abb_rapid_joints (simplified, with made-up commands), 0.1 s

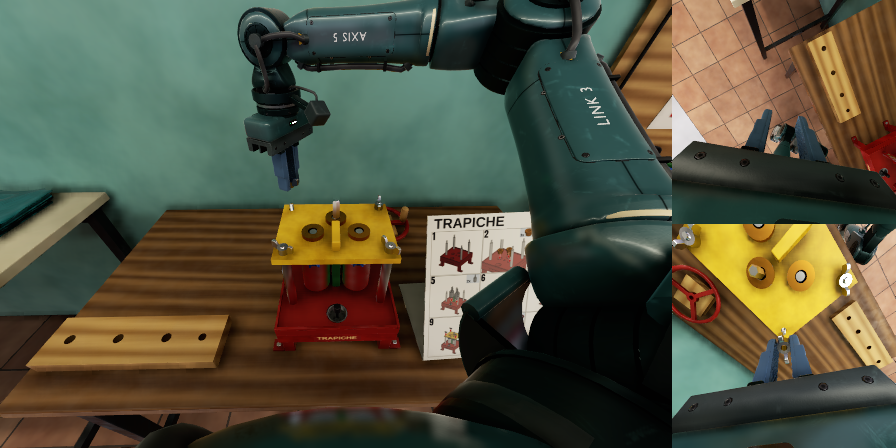R joints 125 35 -115 89 -62 88 17, 488 -181 317, 0 0 -100, -50 86 0, 17. L joints 127 80 -90 128 -76 109 -112, 334 342 355, 25 8 -96, 34 -94 1, 34. Torso joints 326. Base. Head -32 40. Camera 102 -44 545, 66 -40 -64, -53 -85 0
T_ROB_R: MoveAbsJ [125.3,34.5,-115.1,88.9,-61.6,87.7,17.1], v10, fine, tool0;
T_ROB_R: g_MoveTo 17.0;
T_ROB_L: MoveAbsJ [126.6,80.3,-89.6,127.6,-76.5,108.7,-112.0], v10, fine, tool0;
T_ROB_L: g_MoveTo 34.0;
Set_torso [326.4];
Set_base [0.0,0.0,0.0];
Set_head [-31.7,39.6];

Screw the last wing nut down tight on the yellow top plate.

T_ROB_R: MoveAbsJ [124.5,34.3,-116.0,89.3,-61.9,86.1,17.8], v100, fine, tool0;
T_ROB_R: g_MoveTo 0.1;
T_ROB_L: MoveAbsJ [126.7,80.3,-89.5,127.6,-76.4,108.7,-112.0], v10, fine, tool0;
